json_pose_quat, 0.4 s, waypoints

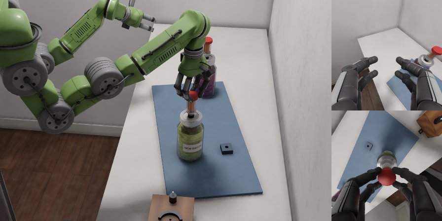R 588 -184 279, 1 0 -100, -96 -29 -1, 21, tips 19 -18 146, 18 19 146, -18 20 146, -18 -19 146. L 606 270 323, 71 41 -57, 50 -87 0, 40, tips 18 28 147, 18 -28 147, -18 -29 147, -18 28 147. Base. Camera 32 -1253 1143, 31 73 -61, 92 -40 0
{"right": {"position": [0.588, -0.184, 0.279], "rotation": [0.002, -0.802, 0.597, -0.003], "gripper": 0.021, "thumb": [0.019, -0.018, 0.146], "index": [0.018, 0.019, 0.146], "middle": [-0.018, 0.020, 0.146], "ring": [-0.018, -0.019, 0.146]}, "left": {"position": [0.606, 0.270, 0.323], "rotation": [0.119, -0.856, -0.231, -0.447], "gripper": 0.040, "thumb": [0.018, 0.028, 0.147], "index": [0.018, -0.028, 0.147], "middle": [-0.018, -0.029, 0.147], "ring": [-0.018, 0.028, 0.147]}, "base": [0.000, 0.000, 0.000]}

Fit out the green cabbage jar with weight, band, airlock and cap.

{"right": {"position": [0.588, -0.183, 0.263], "gripper": 0.005, "thumb": [0.018, -0.008, 0.142], "index": [0.019, 0.004, 0.140], "middle": [-0.017, 0.006, 0.142], "ring": [-0.017, -0.004, 0.141]}, "left": {"thumb": [0.018, 0.029, 0.147], "index": [0.018, -0.028, 0.146]}}
